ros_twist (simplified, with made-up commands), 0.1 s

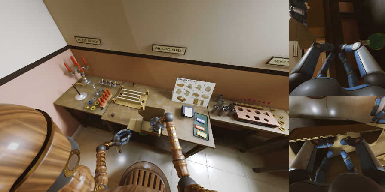R 527 30 808, 4 37 -93, 66 69 30, 38, tips 0 -27 177, 30 0 179, 0 30 179, -30 0 179. L 426 262 745, 73 -66 -17, -56 -44 -70, 26, tips 0 23 179, 23 0 179, 0 -23 179, -22 0 179. Base. Camera 106 20 1755, 64 16 -75, 24 -97 0

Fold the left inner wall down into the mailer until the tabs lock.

right_twist: {linear: {x: 0.000, y: 0.000, z: 0.000}, angular: {x: 0.00, y: 0.00, z: 0.00}}
right_gripper: {position: 0.061}
right_thumb: {thumb_x: 0.000, thumb_y: 0.000, thumb_z: 0.000}
right_index: {index_x: 0.000, index_y: 0.000, index_z: 0.000}
right_middle: {middle_x: 0.000, middle_y: 0.000, middle_z: 0.000}
right_ring: {ring_x: 0.000, ring_y: 0.000, ring_z: 0.000}
left_twist: {linear: {x: 0.000, y: 0.000, z: 0.000}, angular: {x: 0.00, y: 0.00, z: 0.00}}
left_gripper: {position: 0.026}
left_thumb: {thumb_x: 0.000, thumb_y: 0.000, thumb_z: 0.000}
left_index: {index_x: 0.000, index_y: 0.000, index_z: 0.000}
left_middle: {middle_x: 0.000, middle_y: 0.000, middle_z: 0.000}
left_ring: {ring_x: 0.000, ring_y: 0.000, ring_z: 0.000}
cmd_vel: {linear: {x: 0.000, y: 0.000}, angular: {z: 0.00}}
